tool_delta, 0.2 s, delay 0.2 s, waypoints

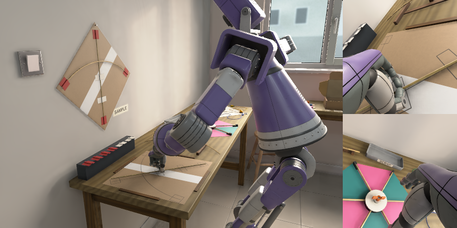R 303 367 1610, 0 100 0, -58 0 82, 96, tips 15 -12 123, 21 106 124, 4 106 125, -13 107 122. L -64 558 1052, 0 100 0, 39 0 -92, 0, tips 18 -37 107, 19 -52 107, 6 -43 71, -10 -40 63. Base. Camera 561, -1 27 96, 100 2 0

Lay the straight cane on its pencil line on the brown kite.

R500500500500500499500i500500500r500500500 L502502505500500498500t500498499i500501499m500500501r500500500 B500500500
